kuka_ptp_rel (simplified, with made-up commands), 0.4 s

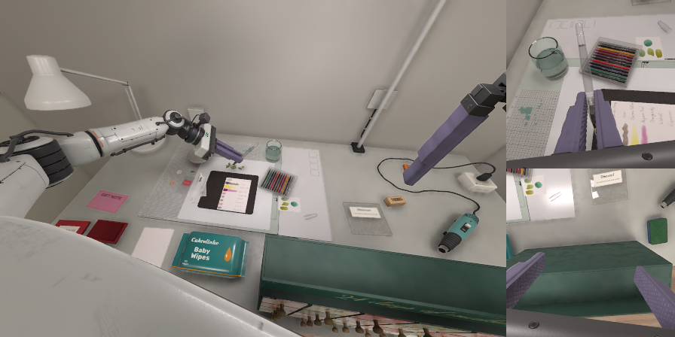R joints 123 47 -95 108 -63 101 -117, 390 -201 399, 0 0 -100, 0 -100 0, 128. L joints 56 55 -71 71 -58 49 -74, 586 256 110, 34 -67 -66, -90 -44 -2, 11. Torso joints 395. Base. Head 21 49. Camera 143 28 611, 62 24 -75, 36 -93 0

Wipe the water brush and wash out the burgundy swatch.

L: PTP_REL {A1 -6.28, A2 8.57, A3 1.05, A4 4.07, A5 2.44, A6 4.52, A7 -9.84}
L: GRIP(8.8)
